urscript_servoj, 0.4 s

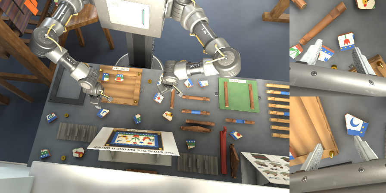R joints 102 7 -126 94 -55 10 -96, 521 -96 83, -1 0 -100, 100 4 -1, 71. L joints 105 39 -125 131 -63 -7 41, 391 270 100, 0 0 -100, 69 -72 0, 67. Torso joints 687. Base. Camera 840 232 1179, -34 -7 -94, -21 98 1
servoj([1.7821, 0.1207, -2.1968, 1.6376, -0.9625, 0.1815, -1.6825]) # right
rq_move(91) # right
servoj([1.8276, 0.6731, -2.1811, 2.2933, -1.1008, -0.1298, 0.7167]) # left
rq_move(99) # left
set_torso([0.687])
set_base([0.000, 0.000, 0.0000])

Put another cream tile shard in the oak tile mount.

servoj([1.7164, 0.0427, -2.2155, 1.3409, -0.9718, 0.2809, -1.8314]) # right
servoj([1.7901, 0.5867, -2.1711, 2.2477, -1.0839, -0.1398, -0.0088]) # left
set_torso([0.686])
